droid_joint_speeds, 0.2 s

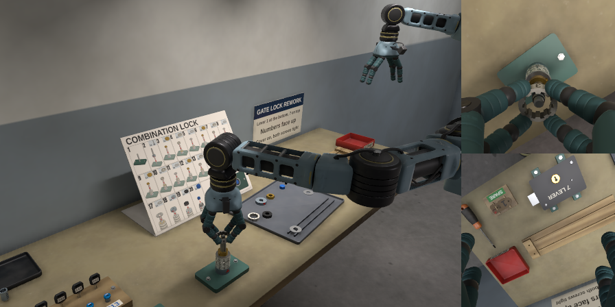R joints 146 32 -125 82 134 -98 -26, 472 -198 378, 0 0 -100, 44 90 0, 112, tips 19 -66 131, 19 66 131, -19 66 131, -19 -66 131. L joints 83 83 -82 63 -89 90 -144, 419 626 121, 3 -4 -100, -56 -83 1, 12, tips 19 14 130, 19 -14 130, -19 -14 130, -19 13 130. Torso joints 656. Base. Camera -143 1153 660, 66 -64 -39, -69 -72 2

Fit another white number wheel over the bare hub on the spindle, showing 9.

[-0.01, 0.00, 0.00, -0.01, 0.00, 0.00, -0.01, 0.00, 0.000, 0.000, 0.000, 0.000, 0.000, 0.000, 0.000, 0.000, 0.000, 0.000, 0.000, 0.000, -0.22, 0.12, -0.05, 0.01, 0.35, -0.39, -0.16, 1.00, 0.000, 0.000, 0.000, 0.000, 0.000, 0.000, 0.000, 0.000, 0.000, 0.000, 0.000, 0.000, 0.000, 0.000, 0.000, 0.00]
